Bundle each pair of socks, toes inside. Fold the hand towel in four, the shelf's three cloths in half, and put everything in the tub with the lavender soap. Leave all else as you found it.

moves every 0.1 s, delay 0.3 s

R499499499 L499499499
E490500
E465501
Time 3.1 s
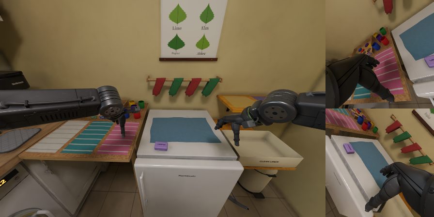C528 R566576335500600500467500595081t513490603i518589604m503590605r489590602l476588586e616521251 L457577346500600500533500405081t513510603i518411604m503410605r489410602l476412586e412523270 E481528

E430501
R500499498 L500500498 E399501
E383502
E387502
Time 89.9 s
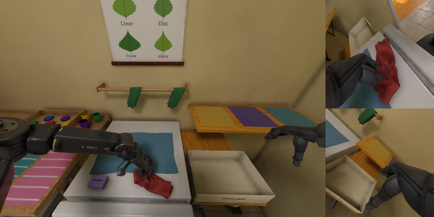C532 R598574308500600500500500600081t513490603i518589604m503590605r489590602l476588586e618520213 L479630316476597498403476493000t516460601i517447606m502452605r490456602l477454592e404550294 E500532

Lt503470480
hold
Li499527488
Lt503470479r500501500
L501501498
L503503498
L504505497
L505505497500500501500
L504504498
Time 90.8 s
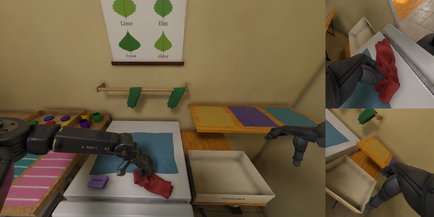C532 R598574308500600500500500600081t513490603i518589604m503590605r489590602l476588586e618520213 L479630316476597498403476493000t515459602i517446606m502453605r490457602l477455592e404551294 E500532

hold
hold
hold
hold
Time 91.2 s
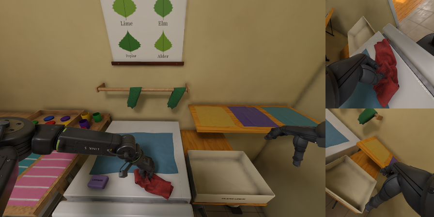C532 R598574308500600500500500600081t513490603i518589604m503590605r489590602l476588586e618520213 L481632316475597498403475493000t515459602i517446606m502453605r490457602l477455592e406551296 E500532

Lt502476484i500524490m502508496r500498500l500499500
Lt499494496i500512496m502500499r500492501l500494500
Lt498514502i501500498m501492500r500490500l500490500
Lt497519503i502497499m501491501r500488500l500488500
Lt497520503m500491501
Lt498516501l500495500
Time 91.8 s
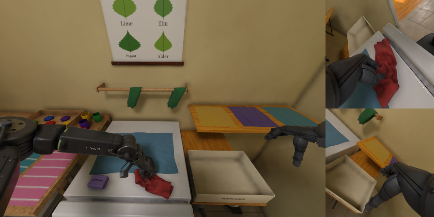C532 R598574308500600500500500600081t513490603i518589604m503590605r489590602l476588586e618520213 L481632316475597498403475493000t515461602i516447606m503452605r490453602l477452592e406551296 E500532

Lt499510500m500499500
Lt500501500
Lt500496500
Lt501495500
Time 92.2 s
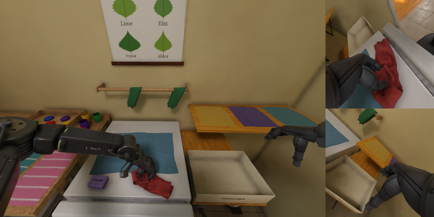C532 R598574308500600500500500600081t513490603i518589604m503590605r489590602l476588586e618520213 L481632316475597498403475493026t512481604i518444605m503442605r490443602l477442592e406551296 E500532

hold
hold
hold
L502492499501500498500t500501500i500499500m500499500r500499500l500498500
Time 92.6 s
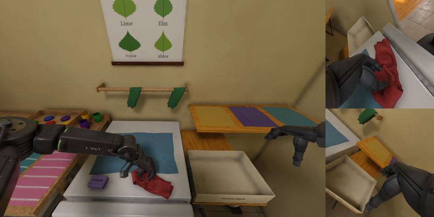C532 R598574308500600500500500600081t513490603i518589604m503590605r489590602l476588586e618520213 L481632316475597498403475493023t512479604i518443605m503443605r490443602l477442592e406551296 E500532

L504484498501500497500t500503500i500497500m500497500r500496500l500496500
L504478498501500495500
L502476498500500494500i500497500m500497500e493490493
L500476499500500493500t500503500i500496500m500496500r500497500l500497500e490491491
L499476499500500493500i500497500m500497500e488494490
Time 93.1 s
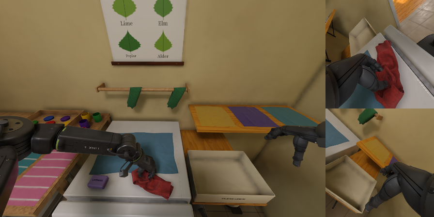C532 R598574308500600500500500600081t513490603i518589604m503590605r489590602l476588586e618520213 L482629316477597499403477493026t513480604i518442605m503442605r490441602l476439592e406551296 E500532

L498475499501500493500t500505500i500495500m500495500r500495500l500495500
L498477499501500494500
L498483499501500495500
hold
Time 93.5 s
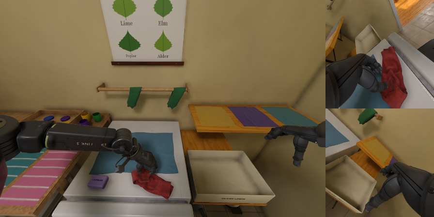C532 R598574308500600500500500600081t513490603i518589604m503590605r489590602l476588586e618520213 L483621316485599499401485492033t512483604i518438605m503438605r490437602l476436592e402548293 E500532

hold
hold
hold
L490492503500496496500t500499500i500501500m500501500r500501500l500501500
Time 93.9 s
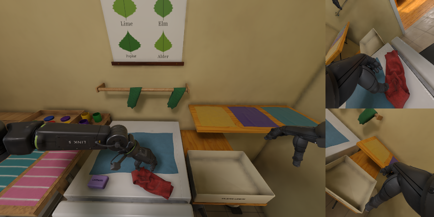C532 R598574308500600500500500600081t513490603i518589604m503590605r489590602l476588586e618520213 L483616316490599500401490492039t512486604i518435605m503434605r490434602l476432592e399547290 E500532

L480485508501491491500t500497500i500503500m500503500r500503500l500502500
L471480512502487487500t501490499i499505499m500503499l500503500
L468479513503486486500t500498500i500502500m500502500l500501500
L467480514503486486500t500495500i500503500m500502500r500502500l500502500
L468481515503486486500t501487497i500508499m500505499r500502500l500503500
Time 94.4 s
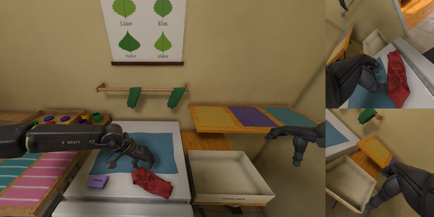C532 R598575308500600500500500600081t513490603i518589604m503590605r489590602l476588586e618520213 L479614317496600500401496487036t512485604i518436605m503436605r490436602l476434592e395548286 E500532

L468482517504485487500t500499500i500501500m500501500r500502500
L467483518505485488500t500493498i500504499m500503499
L467484518505484489500t499508502i500497501m500500501r500501500
L467484519506484489500
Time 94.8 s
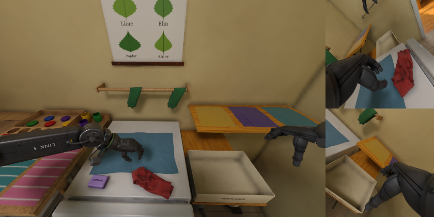C532 R598574308500600500500500600081t513490603i518589604m503590605r489590602l476588586e618520213 L470607323512599504405513471021t513475603i518443605m503440605r490438602l476437592e385551274 E500532

L467485521506484490500m500499501
L466486522506484490500
L466487524506484490500
L467489523506484490500
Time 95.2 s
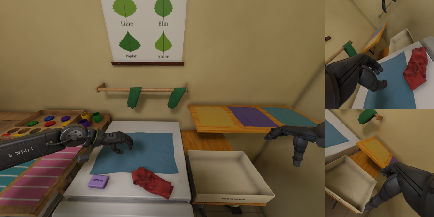C532 R598574308500600500500500600081t513490603i518589604m503590605r489590602l476588586e618520213 L459601329524596513415527455027t512480604i518441605m503440605r490439602l476438592e379554263 E500532

L477492516505489493500
L487496508
L496499502501498499500
hold
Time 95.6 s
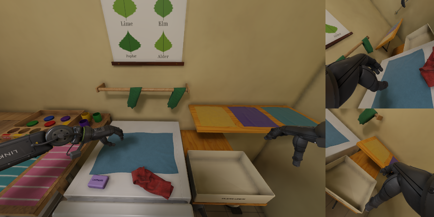C532 R598574308500600500500500600081t513490603i518589604m503590605r489590602l476588586e618520213 L448597338531592525428540443029t512481605i518440606m503440605r490439602l476438592e376557255 E500532

hold
hold
hold
hold
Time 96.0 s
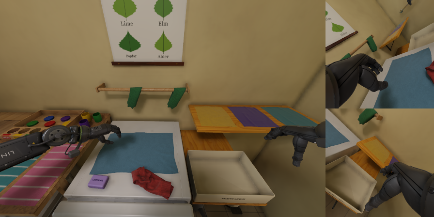C532 R598574308500600500500500600081t513490603i518589604m503590605r489590602l476588586e618520213 L446597339532591527431542441029t512481605i518440606m503440605r490439602l476438592e375557254 E500532

L501499498
hold
hold
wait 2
R499502499500499500500
